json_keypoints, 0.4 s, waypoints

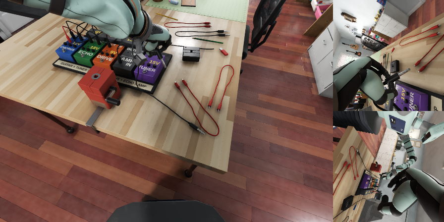R 499 -423 300, 68 44 -59, -46 88 13, 12, tips 14 22 90, 15 56 92, 6 36 63. L 587 12 185, 32 11 -94, -55 83 -9, 3, tips 15 -28 89, 16 -48 91, 5 -38 53. Base. Head -1 44. Camera 191 -4 474, 54 -2 -84, -2 -100 0
{"right": {"points": [417.2, -476.0, 370.5, 506.1, -437.3, 298.1, 491.4, -409.2, 302.1], "thumb": [13.8, 21.9, 90.1], "index": [14.5, 56.4, 91.8], "middle": [5.5, 36.5, 62.7]}, "left": {"points": [548.3, -1.6, 297.4, 580.8, 21.5, 183.6, 593.2, 2.6, 185.6], "thumb": [14.8, -27.5, 89.5], "index": [15.7, -47.9, 90.8], "middle": [5.4, -37.8, 53.1]}, "base": [0.0, 0.0, 0.000], "head": [-0.024, 0.769]}

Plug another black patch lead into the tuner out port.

{"right": {"points": [417.6, -475.8, 370.3, 506.6, -437.3, 297.7, 491.6, -408.7, 301.9], "thumb": [13.7, 21.8, 90.1], "index": [14.5, 56.3, 91.8], "middle": [5.6, 36.5, 62.3]}, "left": {"points": [600.8, 6.1, 281.6, 670.7, 47.7, 192.9, 679.6, 29.8, 193.8], "thumb": [16.9, -40.6, 83.3], "index": [18.2, -35.5, 82.5], "middle": [5.4, -37.8, 53.0]}, "base": [0.0, -0.1, 0.000]}
